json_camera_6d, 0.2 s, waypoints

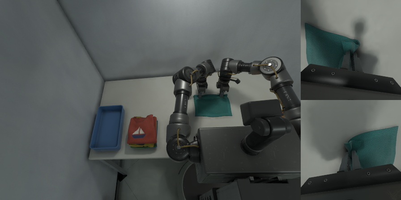R 524 -37 1216, 13 73 67, -7 68 -73, 9. L 372 -32 1238, 13 73 67, 6 -68 73, 8. Base. Camera 1074, -14 -55 -83
{"right": {"position": [0.524, -0.037, 1.216], "rotation": [0.989, -0.048, -0.137, -0.067, 0.684, -0.727], "gripper": 0.009}, "left": {"position": [0.372, -0.032, 1.238], "rotation": [-0.990, 0.050, 0.132, 0.063, -0.679, 0.731], "gripper": 0.008}, "base": [0.000, 0.000, 0.000]}

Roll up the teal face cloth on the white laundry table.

{"right": {"position": [0.524, -0.037, 1.219], "rotation": [0.989, -0.054, -0.140, -0.064, 0.691, -0.720], "gripper": 0.007}, "left": {"position": [0.372, -0.031, 1.241], "rotation": [-0.989, 0.049, 0.136, 0.066, -0.683, 0.727], "gripper": 0.007}, "base": [0.000, 0.000, 0.000]}
